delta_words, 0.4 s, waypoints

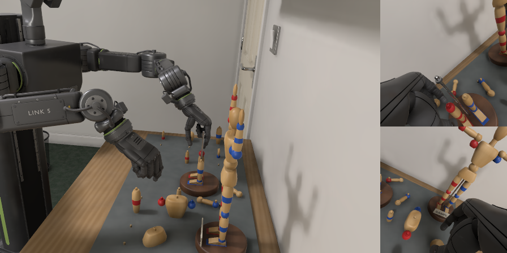R -76 388 638, 6 98 17, 94 0 -33, 16, tips 12 19 105, 12 59 105, 6 37 62, -9 34 55, -18 33 50. L 45 398 847, -6 98 -16, -97 -2 23, 17, tips 13 -19 104, 13 -60 106, 6 -37 62, -8 -33 55, -18 -33 49. Base. Camera 538, 2 38 93, 100 -6 0

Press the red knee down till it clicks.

R right 0 tipaway 0 open 1t500500500i500500500m500500500r500500500l501500500 L left 4 away 1 ccw 2 tipright 1 close 1t500499500i500500500m500500500r500500500l500500500 B500500500
